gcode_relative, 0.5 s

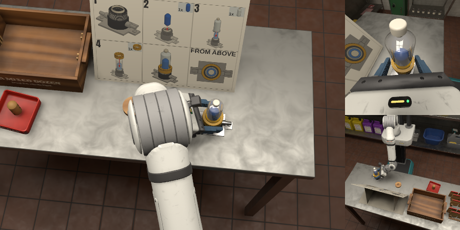R 594 -53 51, 20 -77 -61, -96 -27 1, 68. Camera 139 58 1192, 37 0 -93, 2 -100 0

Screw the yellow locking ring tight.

G91 G1 X0.8 Y0.3 Z0.3 A0.4 B0.3 C40.9 S68.1
